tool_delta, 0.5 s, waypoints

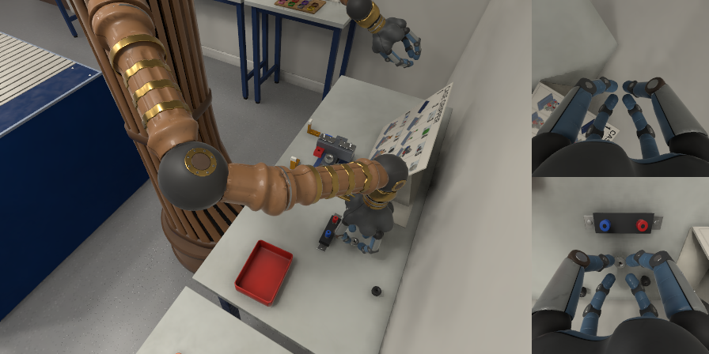R 261 792 423, 0 100 -1, 96 0 26, 36, tips 0 -28 179, 28 0 179, 0 28 179, -28 0 179. L 530 607 1055, 79 60 -8, 32 -29 90, 19, tips 0 19 179, 20 0 179, 0 -19 179, -19 0 179. Base. Camera 845, 0 78 63, 100 0 0

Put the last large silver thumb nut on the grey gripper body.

R500499526500500500501t500500500i500500500m500500500r500500500 L500499501t500501500i500501500m500500500r500500500 B500500500
